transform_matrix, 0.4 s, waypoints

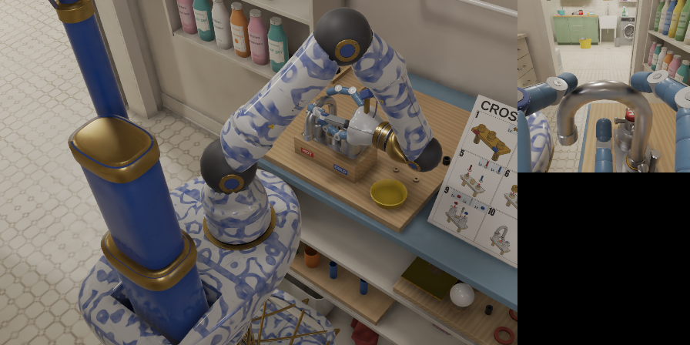R 339 -30 958, 5 100 0, 86 -4 -50, 58, tips 0 -37 147, 33 19 147, -31 18 147. Base. Camera -505 -643 1799, 51 50 -70, 63 -77 -10
matrix: 0.500 0.864 0.053 0.339 -0.028 -0.045 0.999 -0.030 0.865 -0.501 0.002 0.958; gripper: 0.058; thumb: 0.000 -0.037 0.147; index: 0.033 0.019 0.147; middle: -0.031 0.018 0.147
base: 0.000 0.000 0.000

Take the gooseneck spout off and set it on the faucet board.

matrix: 0.500 0.864 0.053 0.338 -0.028 -0.045 0.999 -0.030 0.865 -0.501 0.002 0.958; gripper: 0.047; thumb: 0.000 -0.035 0.146; index: 0.030 0.018 0.147; middle: -0.023 0.014 0.147
